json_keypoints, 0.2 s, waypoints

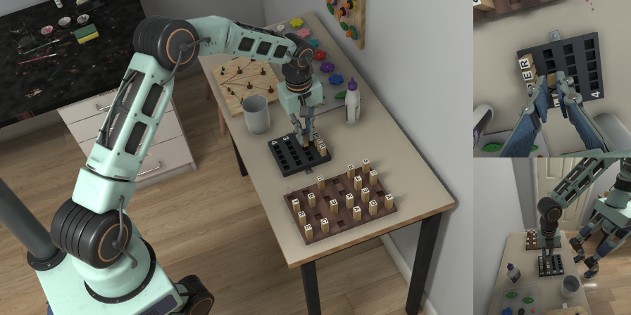R 596 145 82, -1 -1 -100, -97 23 0, 13. Base. Camera 94 -621 1126, 23 60 -76, 83 -54 -17
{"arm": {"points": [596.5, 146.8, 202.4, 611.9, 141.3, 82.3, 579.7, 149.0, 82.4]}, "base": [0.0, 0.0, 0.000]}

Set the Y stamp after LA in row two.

{"arm": {"points": [596.6, 147.7, 193.4, 608.9, 143.5, 73.3, 582.6, 150.8, 73.5]}, "base": [-0.1, 0.0, 0.000]}
